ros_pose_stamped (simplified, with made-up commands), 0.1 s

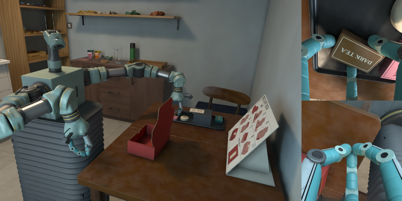R 363 -298 123, 22 13 -97, -93 34 -17, 3, tips 0 -9 146, 8 4 147, -8 5 146. L 606 469 24, 0 0 -100, 61 -79 0, 58, tips 0 37 147, 32 -18 147, -32 -19 147. Base. Camera 793 -962 620, -24 91 -34, 96 27 4
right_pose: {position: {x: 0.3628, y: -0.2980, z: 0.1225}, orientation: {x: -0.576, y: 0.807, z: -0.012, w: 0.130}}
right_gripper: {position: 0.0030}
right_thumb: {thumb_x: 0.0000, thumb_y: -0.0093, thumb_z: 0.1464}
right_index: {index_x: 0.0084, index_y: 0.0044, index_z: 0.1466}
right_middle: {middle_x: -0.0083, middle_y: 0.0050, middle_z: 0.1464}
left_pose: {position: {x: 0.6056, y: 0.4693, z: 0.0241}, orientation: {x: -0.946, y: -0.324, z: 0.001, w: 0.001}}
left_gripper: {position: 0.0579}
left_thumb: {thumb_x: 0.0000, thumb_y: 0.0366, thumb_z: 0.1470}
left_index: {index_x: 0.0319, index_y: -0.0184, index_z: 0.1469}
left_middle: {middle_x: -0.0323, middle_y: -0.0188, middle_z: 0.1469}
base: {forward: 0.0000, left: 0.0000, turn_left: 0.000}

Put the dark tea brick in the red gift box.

right_gripper: {position: 0.0032}
right_index: {index_x: 0.0084, index_y: 0.0045, index_z: 0.1462}
right_middle: {middle_x: -0.0086, middle_y: 0.0052, middle_z: 0.1466}
left_pose: {position: {x: 0.6056, y: 0.4693, z: 0.0242}, orientation: {x: -0.946, y: -0.324, z: 0.000, w: 0.002}}
left_gripper: {position: 0.0395}
left_thumb: {thumb_x: 0.0000, thumb_y: 0.0319, thumb_z: 0.1470}
left_index: {index_x: 0.0262, index_y: -0.0150, index_z: 0.1469}
left_middle: {middle_x: -0.0307, middle_y: -0.0174, middle_z: 0.1469}
